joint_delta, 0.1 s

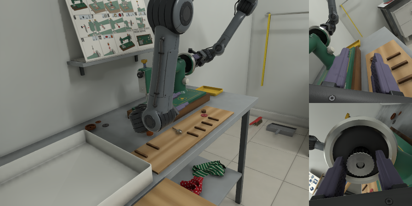R joints 43 37 -109 68 27 58 -75, 392 -64 198, -2 100 0, 64 1 -77, 50. L joints 2 51 -85 50 61 93 -156, 153 328 145, 1 -100 0, -72 -1 -69, 38. Torso joints 610. Base. Camera -327 950 449, 66 -66 -36, -72 -69 -7

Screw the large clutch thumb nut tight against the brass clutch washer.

R500500499500500500499494
